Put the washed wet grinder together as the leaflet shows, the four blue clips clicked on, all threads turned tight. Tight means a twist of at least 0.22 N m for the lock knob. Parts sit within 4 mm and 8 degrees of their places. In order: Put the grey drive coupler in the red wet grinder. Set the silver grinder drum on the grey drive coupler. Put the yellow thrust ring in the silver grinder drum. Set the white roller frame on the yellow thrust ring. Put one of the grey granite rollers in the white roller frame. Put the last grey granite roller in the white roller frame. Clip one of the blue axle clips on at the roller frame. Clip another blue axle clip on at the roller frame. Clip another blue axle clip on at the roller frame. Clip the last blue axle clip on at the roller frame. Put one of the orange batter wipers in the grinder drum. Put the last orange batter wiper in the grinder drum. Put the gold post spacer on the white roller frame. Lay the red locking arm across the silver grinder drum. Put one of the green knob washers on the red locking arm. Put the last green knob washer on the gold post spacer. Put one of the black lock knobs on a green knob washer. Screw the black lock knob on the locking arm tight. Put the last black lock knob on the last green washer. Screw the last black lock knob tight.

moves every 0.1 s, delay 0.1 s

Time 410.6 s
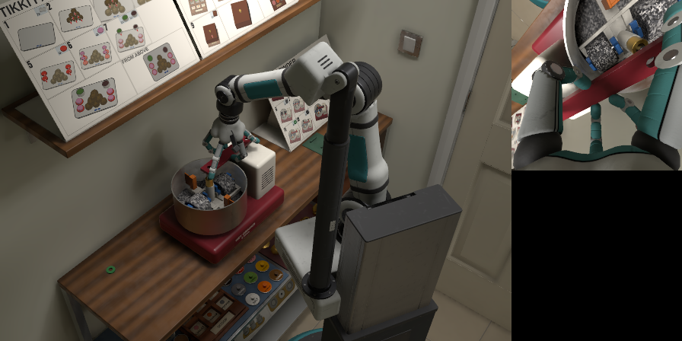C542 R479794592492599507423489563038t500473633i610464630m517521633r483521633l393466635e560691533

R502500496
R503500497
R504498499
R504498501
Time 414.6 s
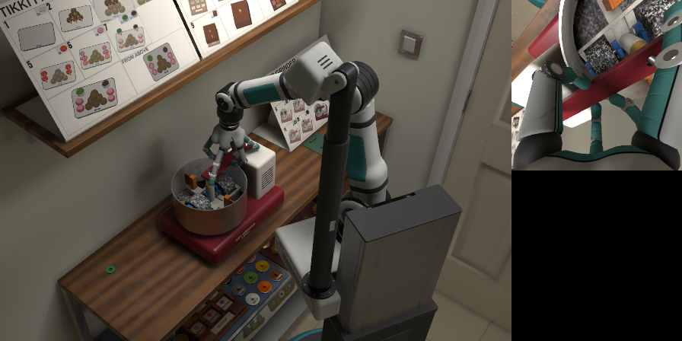C542 R479799592492599507423489563038t500473633i610464630m518520633r484521633l393466635e558691534

R503499500
R503499501
R503499502
hold
R502500502
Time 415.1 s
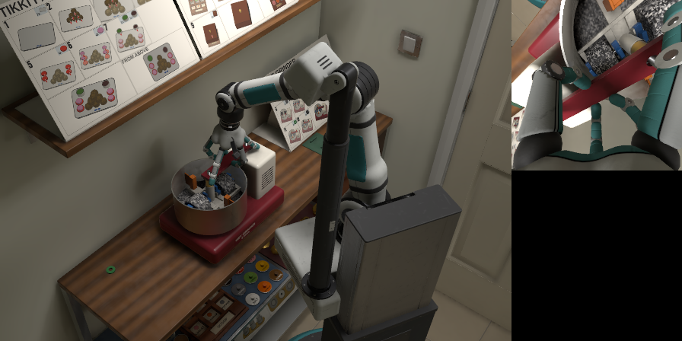C542 R479799592492599507423489563038t500473633i610464630m518520633r484521633l393466635e559691534

R501500502
hold
R502500501
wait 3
R502501501
R502502501500500499500
R502504502
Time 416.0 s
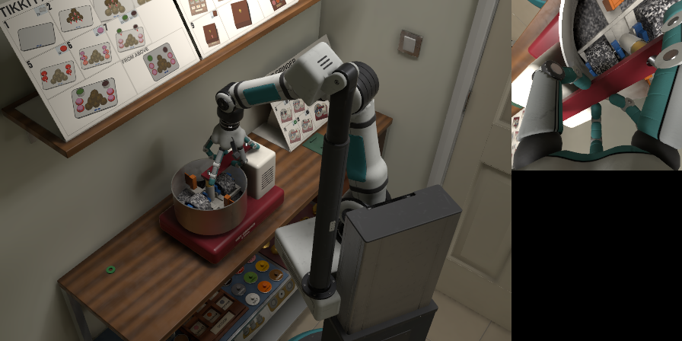C542 R479799592492599507423489563038t500473633i610464630m518520633r484521633l393466635e558691534

R502506502
R501499501
R502499501
hold
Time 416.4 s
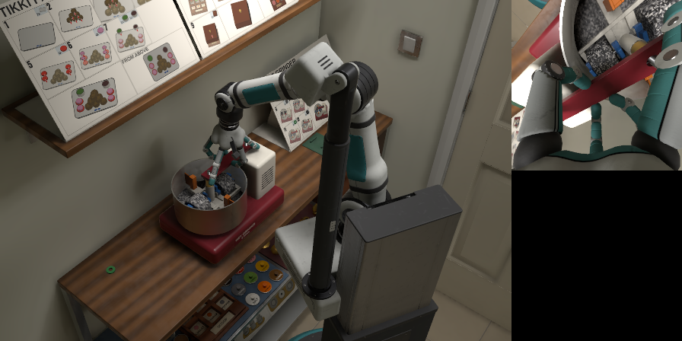C542 R479799592493600506423490563038t500473633i610464630m518520633r484521633l393466635e558691534

hold
hold
hold
R502498501
R501497500
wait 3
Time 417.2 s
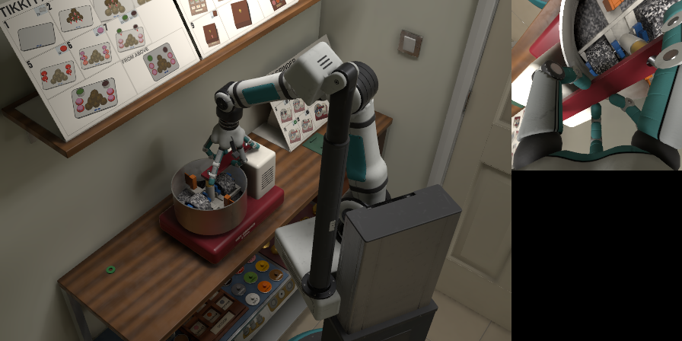C542 R479799592493600506423490563038t500473633i610464630m518520633r484521633l393466635e558691534

R501499500
R501500500
R501501500501500501500
R501502499
R502503499500500500500
R502505500
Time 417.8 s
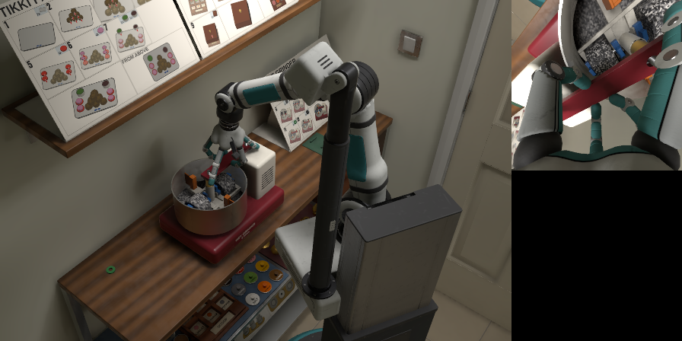C542 R479799592492599507423489563038t500473633i610464630m518520633r484521633l393466635e558691534

R501504500
R501499500
hold
hold
